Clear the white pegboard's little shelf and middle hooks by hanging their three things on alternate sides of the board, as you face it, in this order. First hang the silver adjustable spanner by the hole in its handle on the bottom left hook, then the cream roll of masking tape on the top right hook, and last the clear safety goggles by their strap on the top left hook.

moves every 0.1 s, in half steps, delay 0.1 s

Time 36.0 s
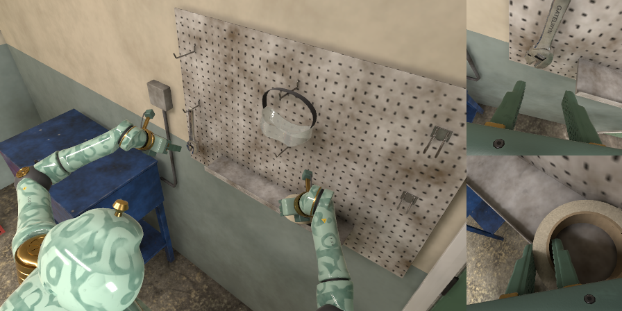C541 R544702422475579557596513524021e555676320 L452682477550565557580491440046e362666417

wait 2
R495482494
R491464484
R491448474506500498500
R495442462512498496500
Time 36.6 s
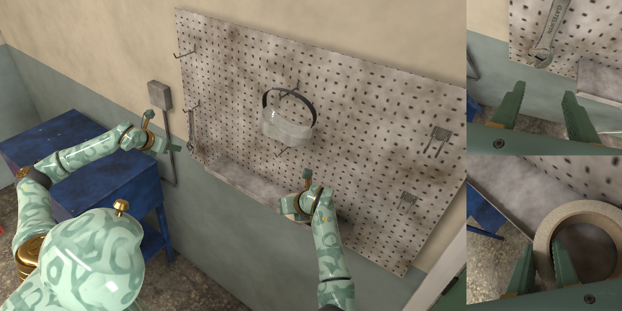C541 R543698420476579557596512524021e557675318 L452682477550565557580491440046e362666417

R508436443522498496500e539514435
R518430426531498495500e543528412
R523428419537498493500
R525422418539500492500
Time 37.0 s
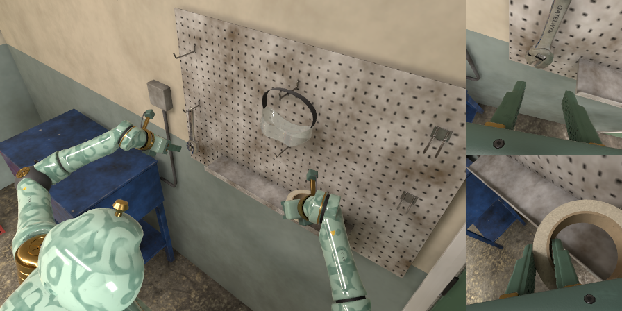C541 R545686410478570568596506526021e564677306 L452682477550566557580491440046e362666417

R527422424539502492500
R530420432539504492500
R533422439537508490500
R533420444538510488500
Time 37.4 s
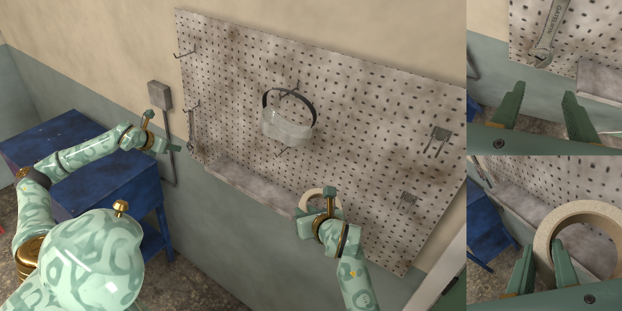C541 R552668393484547586597492523021e570682283 L452682477550565557580491440046e362666417

R534420448536512489500
R538420453536514489500
R538422458535514487500
R539422462536516484500
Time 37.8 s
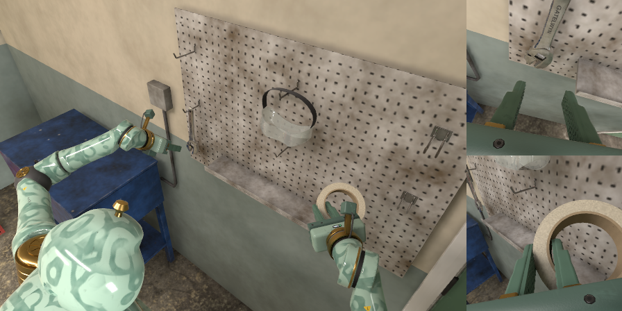C541 R559652382495524597597479510021e570683271 L452682477550565557580491440046e362666417

R537424466534516485500
R538424468533516484500
R539424469533518484500
R540426474533518484500
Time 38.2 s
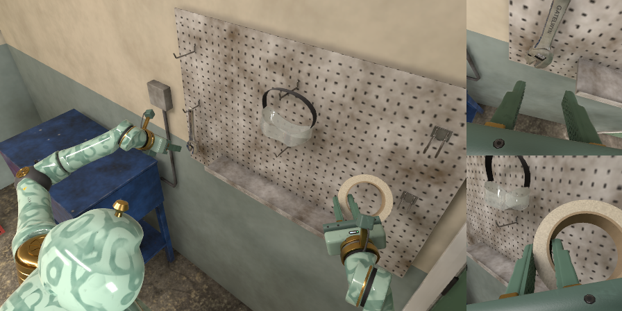C541 R568636375508500600594468493021e569685266 L452682477550565557580491440046e362666417

R538426475532520482500
R538426475532520482500
R540426476530520483500
R542430480528518485500
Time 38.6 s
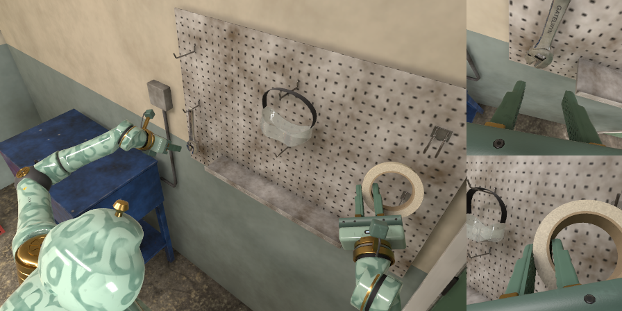C541 R576621370520476595588461472021e569687269 L452682477550565557580491440046e362666417

R539444492523514488500
R534462505516510491500
R528476519
R524488522
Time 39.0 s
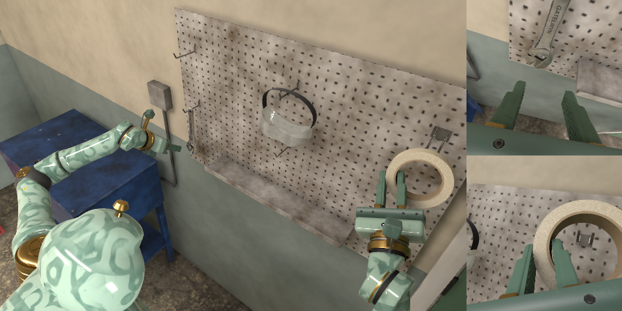C541 R584611369526461589581459458021e569687275 L452682477550565557580491440046e362666417

R513494515
hold
hold
hold
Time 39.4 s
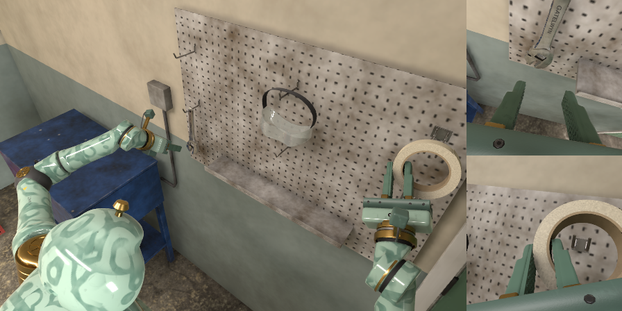C541 R587610373526461588581460458021e569686277 L452682477550565557580491440046e362666417

hold
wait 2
R498498497
hold
hold
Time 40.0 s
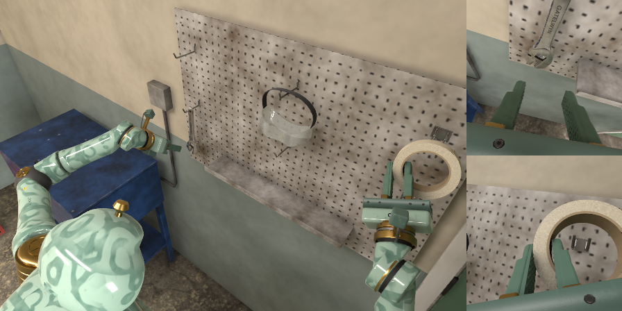C541 R586610372526461588581459458021e569686277 L452682477550565557580491440046e362666417

hold
R505498514
R511498526
R515498534502500499500
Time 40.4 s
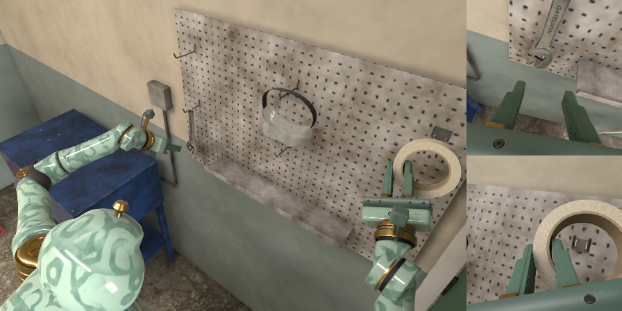C541 R587609375526462589581459458021e569686279 L452682477550565557580491440046e362666417

R517500537
R522498538503500498500
R528500542508500497500
R533502543509500496500
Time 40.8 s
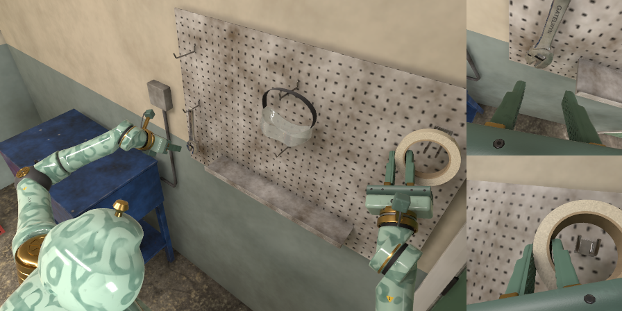C541 R592609383525459587581459457021e568685286 L452682477550565557580491440046e362666417

R534508540508500494500
R527514527508500494500
R519522516508502494500
R513528511506502495500
